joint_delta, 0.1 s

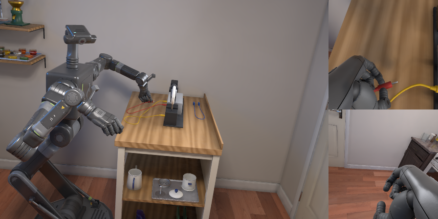R joints -18 61 63 129 74 -87 43, 341 -450 243, 33 26 -91, 88 -42 20, 11, tips 18 28 106, 18 66 108, 6 43 75, -10 40 66, -21 39 60. L joints 7 92 -19 109 61 -76 160, 390 550 39, 56 -9 -82, 48 -78 41, 0, tips 17 -36 105, 19 -57 108, 7 -45 63, -10 -42 56, -22 -42 51. Torso joints 306. Base. Camera 585 -1615 812, -4 94 -35, 99 8 9

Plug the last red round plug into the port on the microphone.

R500500500500500500500499t500500500i500501500m500500500r500500500l500500500 L509510492525568597411501t504478485i505522483m500500500r500498499l501501500 B500500500
